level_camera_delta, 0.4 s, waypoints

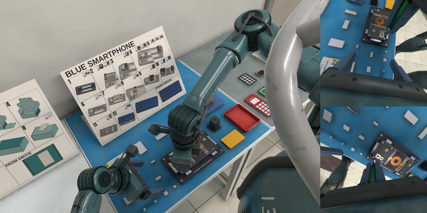R 28 636 334, 0 100 0, 17 0 99, 12. L -75 659 301, 52 76 38, 59 0 -81, 100. Base. Camera 1525, -5 75 66, 100 7 0

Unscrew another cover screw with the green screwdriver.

R499500499500611500488 L500500500 B500500500
